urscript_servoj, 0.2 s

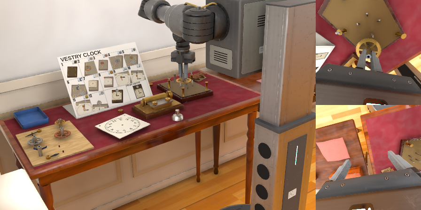R joints 111 53 -111 130 -79 7 165, 412 -336 228, 0 0 -100, 0 100 0, 110. L joints 94 -4 -112 79 -69 8 -66, 519 -6 119, 0 0 -100, -87 -50 0, 14. Torso joints 766. Base. Camera -939 1070 738, 78 -49 -39, -55 -83 -5
servoj([1.9405, 0.9220, -1.9322, 2.2614, -1.3832, 0.1308, 2.8825]) # right
rq_move(0) # right
servoj([1.6332, -0.0740, -1.9529, 1.3826, -1.2016, 0.1309, -1.1492]) # left
rq_move(223) # left
set_torso([0.766])
set_base([0.000, 0.000, 0.0000])

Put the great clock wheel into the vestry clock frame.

servoj([1.9408, 0.9217, -1.9320, 2.2626, -1.3832, 0.1307, 2.8839]) # right
servoj([1.6060, -0.0792, -1.9691, 1.3642, -1.1842, 0.1117, -1.1600]) # left
rq_move(255) # left
set_base([0.000, 0.000, 0.0004])
